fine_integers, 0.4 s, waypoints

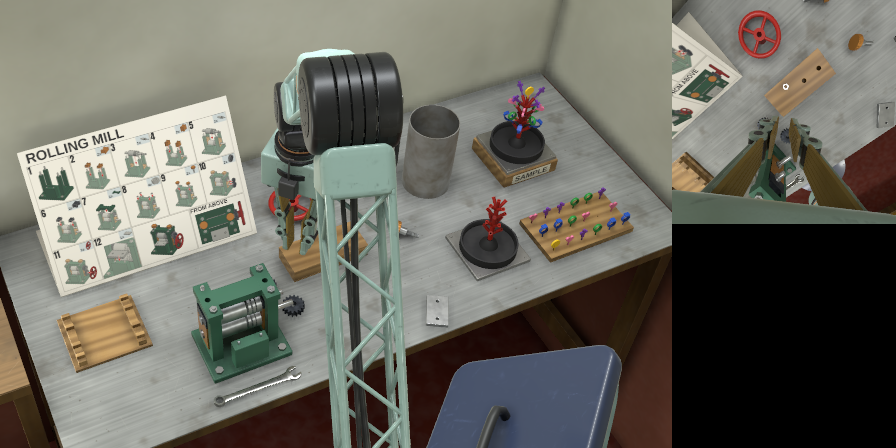R -187 -680 131, 1 1 -100, -66 75 0, 22. Base. Camera 411 469 1611, -34 -58 -74, -88 47 4
-18729,-67973,13103,-10999,29283,72,2246,0,0,0

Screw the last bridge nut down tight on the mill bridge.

-22433,-71705,9457,-19006,24993,-67,2246,12,-9,1
